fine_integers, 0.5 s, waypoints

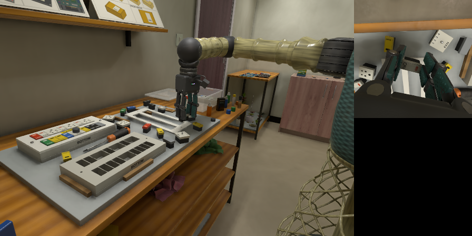R 597 -350 882, -2 0 -100, 91 40 -2, 41. Base. Camera 841 389 1138, -26 -91 -34, -97 25 5
59655,-34956,88177,-17061,-26206,159,4062,0,0,0

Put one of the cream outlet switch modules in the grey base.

75078,-26120,88044,-24021,-20290,100,3170,6,0,2
